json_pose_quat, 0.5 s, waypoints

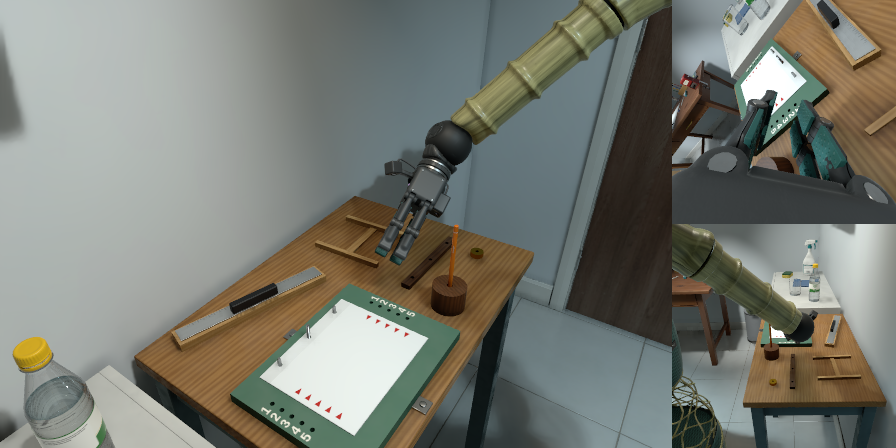R 699 46 877, -5 84 -55, 49 -46 -74, 30. Base. Camera 308 639 1375, 56 -63 -53, -77 -64 -4
{"arm": {"position": [0.699, 0.046, 0.877], "rotation": [0.466, -0.847, -0.235, -0.100], "gripper": 0.030}, "base": [0.000, 0.000, 0.000]}

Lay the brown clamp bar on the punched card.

{"arm": {"position": [0.694, 0.004, 0.883], "rotation": [0.258, -0.844, -0.456, -0.117]}}
